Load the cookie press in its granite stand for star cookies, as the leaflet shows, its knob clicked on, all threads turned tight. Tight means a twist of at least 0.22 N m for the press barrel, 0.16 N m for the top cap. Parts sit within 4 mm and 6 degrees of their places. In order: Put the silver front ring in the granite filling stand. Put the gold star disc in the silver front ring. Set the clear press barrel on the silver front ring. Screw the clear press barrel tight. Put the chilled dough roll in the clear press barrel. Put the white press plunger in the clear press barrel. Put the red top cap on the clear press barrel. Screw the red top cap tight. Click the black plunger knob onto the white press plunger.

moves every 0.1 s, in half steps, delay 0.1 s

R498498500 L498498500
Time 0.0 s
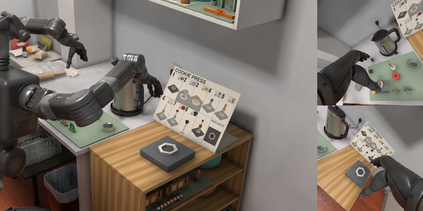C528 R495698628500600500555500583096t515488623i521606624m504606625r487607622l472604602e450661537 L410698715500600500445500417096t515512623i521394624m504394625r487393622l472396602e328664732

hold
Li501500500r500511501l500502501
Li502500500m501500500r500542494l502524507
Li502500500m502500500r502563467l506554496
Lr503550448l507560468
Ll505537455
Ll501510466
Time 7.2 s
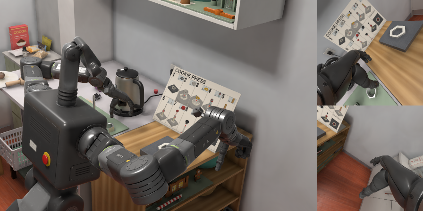C528 R568698526500600500575500566096t515488623i523606624m506606625r490540566l479539560e501661451 L464748680500600500405500468074t515498625i523409626m506409625r490460566l478461560e361694678

L438566566500514500500
L445558559500514498500
L455548548500512500500
L469532534500508500500
L483518518
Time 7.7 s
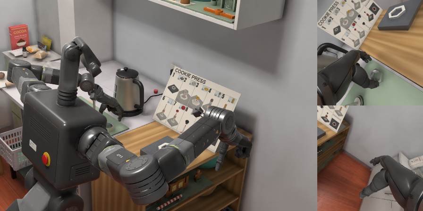C528 R568698526500600500575500566096t515488623i523606624m506606625r490540566l479539560e501661451 L451761693500600500403500477074t515498625i523409626m506409625r490460566l478461560e353695674

hold
hold
hold
hold
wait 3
L502514500
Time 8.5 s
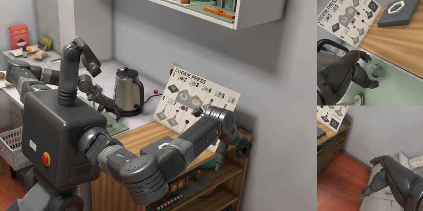C528 R568698526500600500575500566096t515488623i523606624m506606625r490540566l479539560e501661451 L449764696500600500402500479074t515498625i523409626m506409625r490460566l478461560e352695674

L502530500
L502542500
L500538500
L500522500
hold
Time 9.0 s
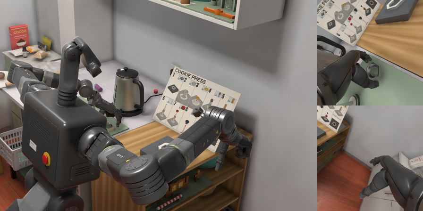C528 R568698526500600500575500566096t515488623i523606624m506606625r490540566l479539560e501661451 L449771696500600500402500479074t515498625i523409626m506409625r490460566l478461560e354696675

hold
hold
Lt500496500i500504500m500505500
hold
Lt500496500i500504500m500505500
Lt500496500i500504500m500505500
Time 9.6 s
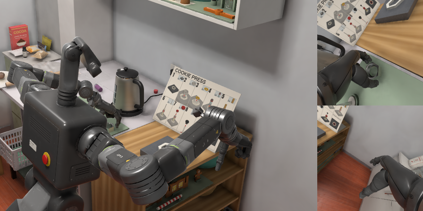C528 R568698526500600500575500566096t515488623i523606624m506606625r490540566l479539560e501661451 L449771696500600500402500479067t515494625i523413626m506413625r490460566l478461560e354697675

Li500504500m500505500
L500500500t500496500i500504500m500505500
Lt500496500i500504500m500505500
Lt500496500i500505500m500505500
Lt500496500i500505500m500505500
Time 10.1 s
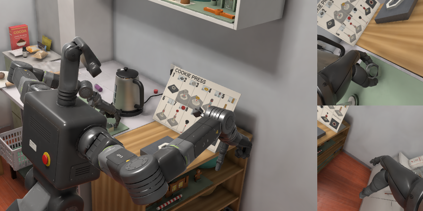C528 R568698526500600500575500566096t515488623i523606624m506606625r490540566l479539560e501661451 L449771696500600500402500479054t515489625i523419626m506421625r490460566l478461560e354697675

Lt500501500i500505500m500505500
Li500505500m501500500
Li500505500m500499500
Lt500496500i500501500m500502500
Lt500486499i500504499m500507498r500499498l501500498
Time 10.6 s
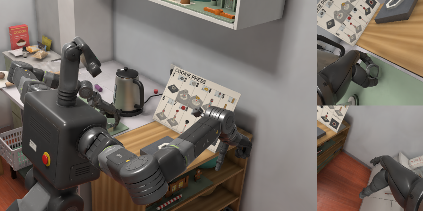C528 R568698526500600500575500566096t515488623i523606624m506606625r490540566l479539560e501661451 L449771696500600500402500479052t515490625i523425626m506423626r490460566l478461560e354697675

Lt501478497i499508498m500511497r500500497
Lt501477496i499510498m500511497r500500497l501500497
L500486500t502477496i499512498m499512497r500500497
L502466500r500500497l501500498
L516450490r500500497l500500498
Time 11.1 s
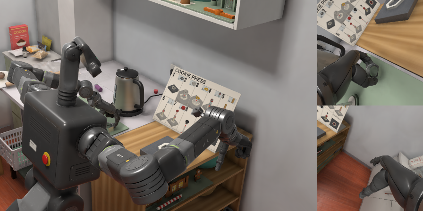C528 R568698526500600500575500566096t515488623i523606624m506606625r490540566l479539560e501661451 L449770696500600500402500479048t515487624i523425625m506425625r490460562l479461556e354697675

L540448471t501477496r500500497l500500498e519492511
L569458453e545496524
L589470442500498500500r500499497l500499498e568500534
L596482437e584512534
L598482433500498500500e593514531
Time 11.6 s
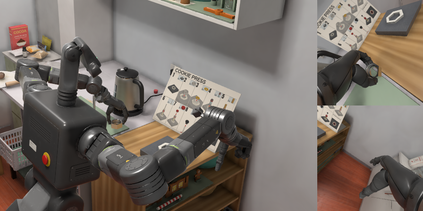C528 R568698526500600500575500566096t515488623i523606624m506606625r490540566l479539560e501661451 L463761686500600500402500478048t515487624i523425625m506425625r491459558l479460553e361695678

L598484433500498500500r499499499l500499499e599514528
L596484433e602508524
L598482433500498498500
L596482435m500512497r500499499l500499499
L598482433500498500500
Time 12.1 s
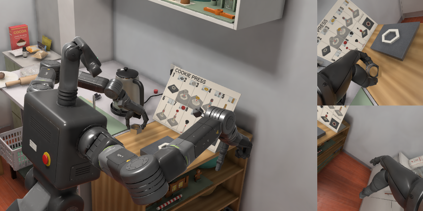C528 R568698526500600500575500566096t515488623i523606624m506606625r490540566l479539560e501661451 L487757670500600500403500477048t515487624i523425625m506425625r490458557l478459552e385698685

L596484435500498500500
L596482433500498500500e619502486
L594482434500498498500e614496479
L592488436500498498500e609496473
L585500439500498498500
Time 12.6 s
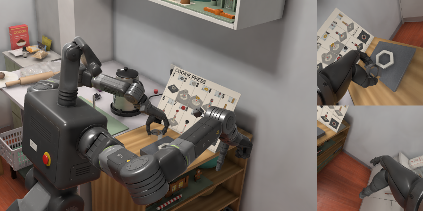C528 R569698526500600500575500566096t515488623i523606624m506606625r490540566l479539560e501661451 L511753654500600499403500475048t515487624i524425625m506425625r490458556l478458551e414699683

L567518453500498500500
L536532475
L511532491
hold
hold
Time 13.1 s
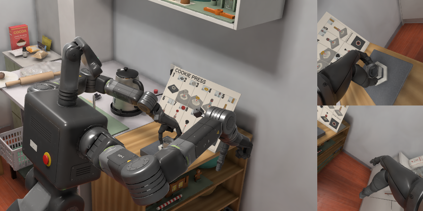C528 R569698526499600500575500566096t515488623i523606624m506606625r490540566l479539560e501661451 L523759646499600499404499474048t515487624i524425625m506425625r490458556l478458551e429703678

hold
hold
hold
hold
L496498501
L496496501
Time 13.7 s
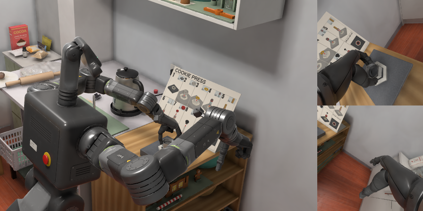C528 R569698526499600500575500566096t515488623i523606624m506606625r490540566l479539560e501661451 L523759646500600499403500474048t515487624i524425625m506425625r490458556l478458551e429703678

hold
hold
hold
L500506502
L500516502502498498500
L500522500
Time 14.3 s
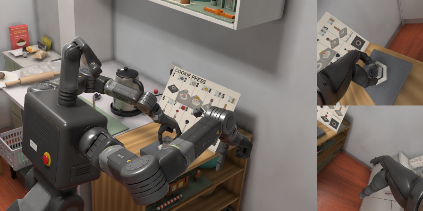C528 R569698526499600500575500566096t515488623i523606624m506606625r490540566l479539560e501661451 L523759647500600499403500474048t515487624i524425625m506425625r490458556l478458551e429703678

L498520500
L498518500
L498516500
L498510500
hold
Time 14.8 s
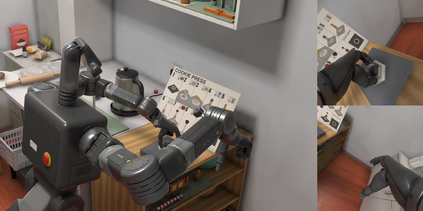C528 R569698526499600500575500566096t515488623i523606624m506606625r490540566l479539560e501661451 L523764647500600500404500473048t515487624i524425625m506425625r490458556l478458551e429707677

hold
Lt501482498i499509499m500509498r500499500
Lt500494500i500503500m500503500r500499500
Lt500501500i500499500m500499500r500501500
Lt500501500i500499500r500501500
Lt500502500i500498500m500498500
L498496502t500502500i500498500m500498500
L498480500t500505500i500493500m500493500r500500501l500501501
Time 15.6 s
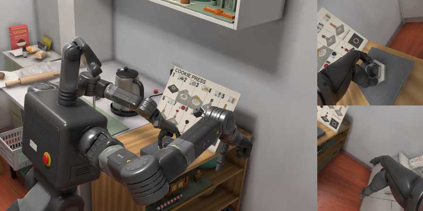C528 R569698526499600500575500566096t515488623i523606624m506606625r490540566l479539560e501661451 L523765647500600500404500473053t515490625i524423626m507422626r490458556l478458551e429707677

L498462500t500507500i500489500m500489500r500502503e503474505
L498452500t500504500r500501506l501502505
L498458502t500501500l501501503
L498472500r500500503l501501505
L498488500r500500502l500501504
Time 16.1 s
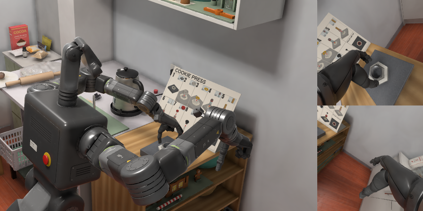C528 R569698526499600500575500566096t515488623i523606624m506606625r490540566l479539560e501661451 L523757647500600501404501473069t515496625i524412626m507411626r490459562l479460555e429702678

Lr500500502l500501504
Lt500499500r500500502l500500502
Lr500500502
Lt499500500m500501499
Lt500504500i498495500m499512496
Lt500510500i495489500m498535480
Lt500514499i493485499m499540462r500500501
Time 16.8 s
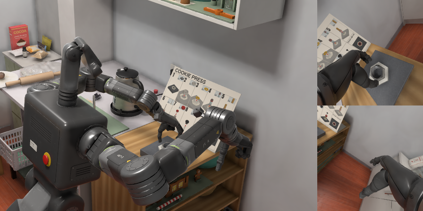C528 R569698526499600500575500566096t515488623i523606624m506606625r490540566l479539560e501661451 L523756647500600500404500473068t515497625i523408626m506420623r490460565l478461559e430702678

Lt500513498i494489498m501528460
hold
Lm501503490
Lm500501494
Lm500500495
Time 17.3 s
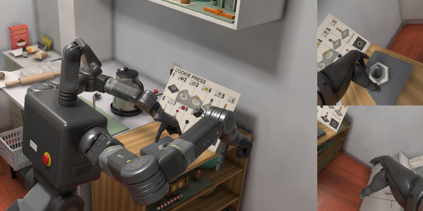C528 R569698526499600500575500566096t515488623i523606624m506606625r490540566l479539560e501661451 L523756647500600500404500473072t515512623i516394624m506456579r490460566l478461559e430702678

L487498504502502500500t500489502i499505502
L468498514508506499500t500484501i499511501
L440500526518514500500t500484498i500511501
L412502536526520500500t500489492i500511497
L395504542530524500500t500488484i500512488e405484531
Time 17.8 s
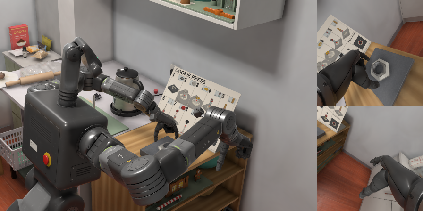C528 R569698526499600500575500566096t515488623i523606624m506606625r490540566l479539560e501661451 L518756649500600506403502477051t515497624i515405625m506456574r490460566l478461559e425701680

L387504545530526500500t501491486i501513483e393482528
L387504547532526500500t500495499i500506497m500500499r500500499e386484521
L385506547532526500500t500500499i500499499m501500500r499500500e379490512
L387506545532526500500t499501500i500500499m501500500e374490503
L385508547532526500500t500495497i501507495m500500498r500500499l500500499e366490494
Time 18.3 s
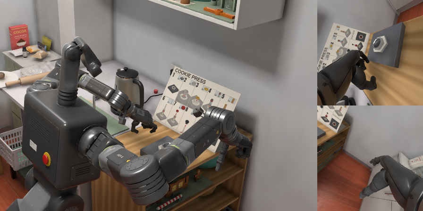C528 R568698526499600500575500566096t515488623i523606624m506606625r490540566l479539560e501661451 L492757661505595532400505499032t516485612i515419615m506456574r490460566l478461559e398698686

L384508549532526500500t500490498i501512496m500500497r500500497l501500497
L384508549533526498500t500501499i500499499m499500501r500500501l501500500
L384508549533526496500t500501500i500499500m500500501r501500500l501500500
L382508548531526494500t500505498i499494498m500500502r500500502l500500502
L386508549530526490500i500498497
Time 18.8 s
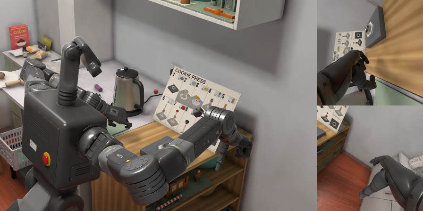C528 R568698526499600500575500566096t515488623i523606624m506606625r490540566l479539560e501661451 L464759673516582555403503523027t516482609i516424610m506457574r490460565l479461559e363696679

L386506551530526488500i500498498
L384508553530526486500
L381506554528526484500
L380510552527526483500
L382512550527528483500e417576355
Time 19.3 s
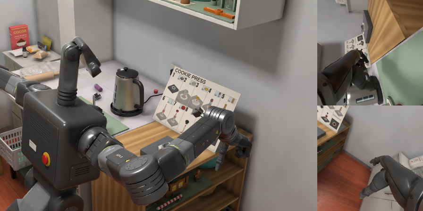C528 R568698526500600500575500566096t515488623i523606624m506606625r490540566l479539560e501661451 L437759685537563568410504544030t516484607i516422608m506457574r490460566l479461560e331691655

L386514549527528483500
L386510553529528482500
L388510551528526484500
L392510550527526483500
L409506546522522487500
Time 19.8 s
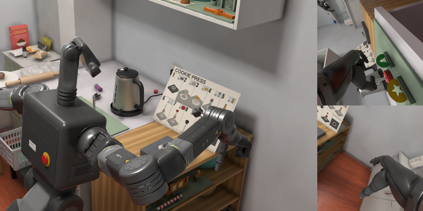C528 R568698526500600500575500566096t515488623i523606624m506606625r490540566l479539560e501661451 L408762697560540569423503564030t516484607i516422608m506457574r490460566l479461560e319709626

L428504539518518488500
L458500525511510493500
L482498512
hold
hold
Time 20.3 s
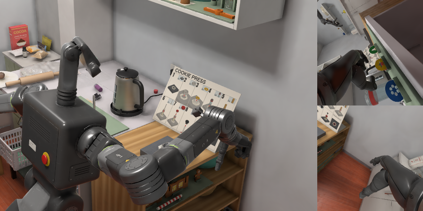C528 R568698526500600500575500566096t515488623i523606624m506606625r490540566l479539560e501661451 L393763704571526565432501574030t516484607i516422608m506457574r490460566l479461560e320715626

hold
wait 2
L504500503
L506500503
hold
hold
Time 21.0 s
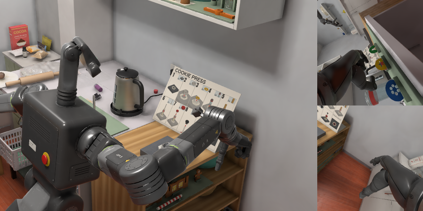C528 R568698526500600500575500566096t515488623i523606624m506606625r490540566l479539560e501661451 L394762704571526565432500574030t516484607i516422608m506457574r490460566l479461560e320715627

hold
L502512500
L502526500e508520503
L502538500
L502540500
L500538500
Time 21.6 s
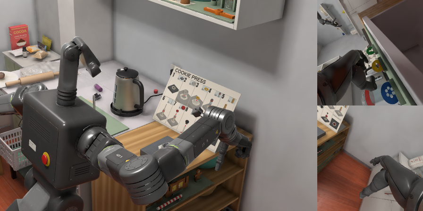C528 R568698526500600500575500566096t515488623i523606624m506606625r490540566l479539560e501661451 L394767704571526565432500574030t516484607i516422608m506457574r490460566l479461560e322718627

L502530500
L502518500
hold
hold
hold
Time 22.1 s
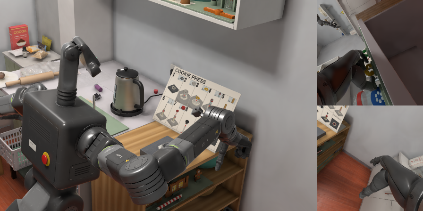C528 R568698526500600500575500566096t515488623i523606624m506606625r490540566l479539560e501661451 L394773704571526565432500574030t516484607i516422608m506457574r490460566l479461560e323721628

Lt501495499i501505500
hold
Li501505500
Lt500497500i500505500
Lt500502500i500505500
Lt500500499i500502499
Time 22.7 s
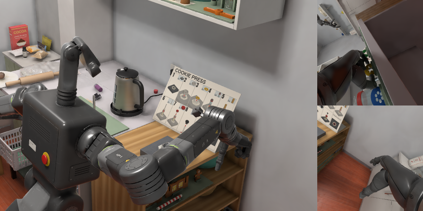C528 R568698526500600500575500566096t515488623i523606624m506606625r490540566l479539560e501661451 L394773704571526565432500574023t516480607i517428608m506457574r490460566l479461560e323721628

Lt500497499i501503499m500500497r500500497l500500497
Li500501499l501500497
L500488500t500496499i500503499m500500497r500500497
L502468500m500500497r500500497l501499498
L502448500m500500497l500500498
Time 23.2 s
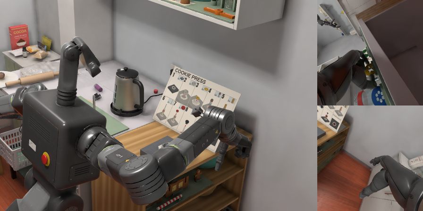C528 R568698526500600500575500566096t515488623i523606624m506606625r490540566l479539560e501661451 L394772704571526565432500573022t516480606i517428608m506456571r490460563l479461557e323721628

L504432501m500500497r500500497l500500498
L523436491495496503500m500500497r500500497l500500498
L556450475486490510500e484458488
L586468461478484515500m500499497r500499498l500499498e486452498
Re498500500 L601480455473480519500e493442519
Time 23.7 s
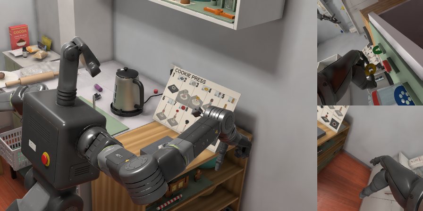C528 R568698526500600500575500566096t515488623i523606624m506606625r490540566l479539560e501661451 L400759701567533567429502570022t516479606i517428608m506456566r490460559l479460554e319712626

L605490454471478518500
L605494454471478518500r500498499
L595496459475482517500
L573496468480486513500
L552498477484490510500
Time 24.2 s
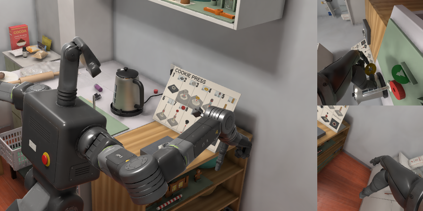C528 R568698526500600500575500566096t515488623i523606624m506606625r490540566l479539560e501661451 L424757690549557566418504557023t517479606i517428608m506455564r490458557l478459552e321695638

L545496482487490508500
L545496482489492507500
L545496482489492507500
L543498484489492507500
L543498484489492507500
